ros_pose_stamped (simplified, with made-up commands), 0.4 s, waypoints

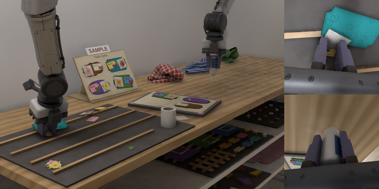R 93 -334 109, 0 0 -100, -92 -39 0, 31. L 246 434 25, 39 -14 -91, -28 -96 3, 19. Base. Camera -656 1204 441, 57 -78 -26, -81 -59 0
right_pose: {position: {x: 0.0933, y: -0.3338, z: 0.1094}, orientation: {x: 0.834, y: -0.552, z: 0.000, w: 0.000}}
right_gripper: {position: 0.0311}
left_pose: {position: {x: 0.2461, y: 0.4338, z: 0.0253}, orientation: {x: 0.968, y: -0.133, z: 0.206, w: 0.046}}
left_gripper: {position: 0.0195}
base: {forward: 0.0000, left: 0.0000, turn_left: 0.000}

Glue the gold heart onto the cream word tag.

right_pose: {position: {x: 0.0932, y: -0.3338, z: 0.1096}, orientation: {x: 0.834, y: -0.552, z: 0.000, w: 0.000}}
right_gripper: {position: 0.0280}
left_pose: {position: {x: 0.2451, y: 0.4347, z: 0.0542}, orientation: {x: 0.969, y: -0.134, z: 0.204, w: 0.046}}
left_gripper: {position: 0.0175}
base: {forward: 0.0000, left: 0.0001, turn_left: 0.000}
